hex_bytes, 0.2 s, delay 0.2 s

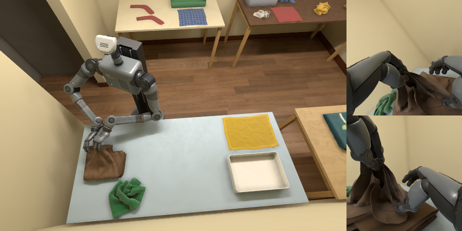R -614 1246 370, 30 52 -80, -63 -52 -58, 66, tips 17 5 124, 27 88 125, 6 88 124, -16 89 121. L -549 1165 352, -25 77 -59, 31 64 70, 0, tips 17 -42 121, 25 -58 125, 6 -58 125, -13 -52 121. Base. Camera 1329, 0 88 47, 100 0 0

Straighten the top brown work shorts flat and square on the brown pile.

7FB83A83A8008008004D9800800800800800800800800800800800800800800800800800800FFF800800800800800800800800800800800800800800800
